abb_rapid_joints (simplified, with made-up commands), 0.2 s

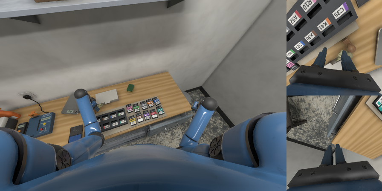R joints 34 -4 127 0 -105 0, 381 -420 183, 25 -16 -96, 56 83 0, 13. L joints 24 13 95 0 -108 -55, 473 391 113, 0 -1 -100, 51 86 -1, 47. Torso joints 757. Base. Camera 100 -4 869, 54 -3 -84, -6 -100 0
T_ROB_R: MoveAbsJ [34.4,-4.2,126.8,0.3,-105.3,-0.3], v10, fine, tool0;
T_ROB_R: g_MoveTo 13.2;
T_ROB_L: MoveAbsJ [24.2,12.9,94.7,0.3,-107.9,-54.7], v10, fine, tool0;
T_ROB_L: g_MoveTo 47.1;
Set_torso [757.0];
Set_base [0.0,0.0,0.0];

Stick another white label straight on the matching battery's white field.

T_ROB_R: MoveAbsJ [34.5,-4.2,126.7,0.3,-105.3,-0.3], v10, fine, tool0;
T_ROB_L: MoveAbsJ [26.9,16.5,90.6,-0.2,-107.1,-45.1], v200, fine, tool0;
